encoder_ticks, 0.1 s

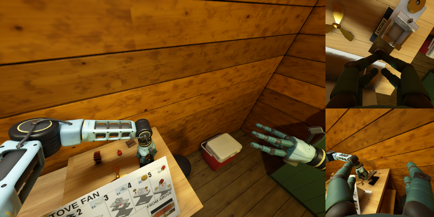R joints -15 35 38 112 -62 73 -131, 437 -329 370, 60 80 -7, 73 -58 -37, 112, tips 19 -66 131, 19 66 131, -19 66 131, -19 -66 131. L joints 83 33 -105 98 -99 72 26, 449 106 132, 0 0 -100, 75 -67 0, 5, tips 19 11 131, 19 -10 130, -19 -11 131, -19 11 131. Torso joints 851. Base. Camera 137 3 714, 78 5 -62, 7 -100 0
1879,2445,2478,3324,1345,2882,562,112,19,-66,131,19,66,131,-19,66,131,-19,-66,131,2989,2424,850,3163,920,2865,2339,5,19,11,131,19,-10,130,-19,-11,131,-19,11,131,851,0,0,2048

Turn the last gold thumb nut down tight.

1882,2447,2475,3322,1344,2880,562,112,19,-66,131,19,66,131,-19,66,131,-19,-66,131,3000,2446,829,3182,921,2851,1898,6,19,11,131,19,-11,132,-19,-11,131,-19,11,131,851,0,0,2048
